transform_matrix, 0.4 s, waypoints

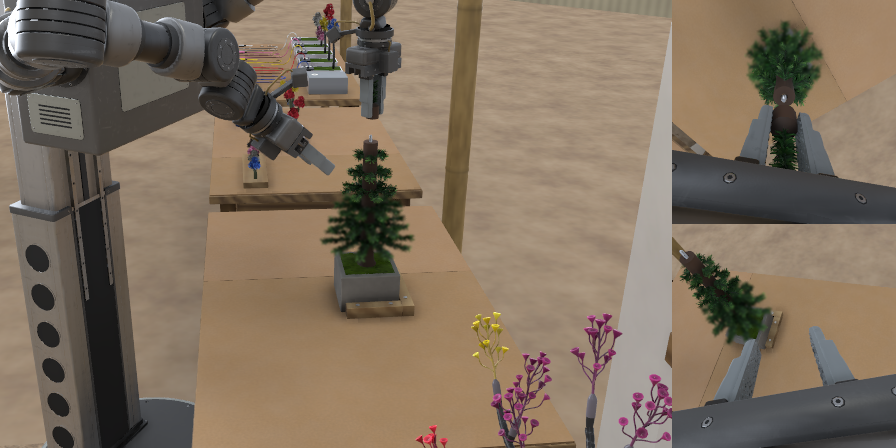R 507 -89 377, 42 61 -67, 82 -57 0, 50. L 507 161 405, 0 0 -100, 30 96 0, 24. Base. Camera 1038 -1239 808, -36 84 -39, 92 40 2
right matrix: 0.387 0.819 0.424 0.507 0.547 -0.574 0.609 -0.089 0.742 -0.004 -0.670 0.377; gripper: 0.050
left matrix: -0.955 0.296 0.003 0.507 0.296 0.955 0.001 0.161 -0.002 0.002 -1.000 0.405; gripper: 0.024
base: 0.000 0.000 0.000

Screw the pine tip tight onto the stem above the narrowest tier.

right matrix: 0.389 0.818 0.423 0.507 0.548 -0.575 0.608 -0.089 0.741 -0.004 -0.672 0.377
left matrix: -0.955 0.296 0.001 0.506 0.296 0.955 -0.001 0.160 -0.001 0.000 -1.000 0.403; gripper: 0.000
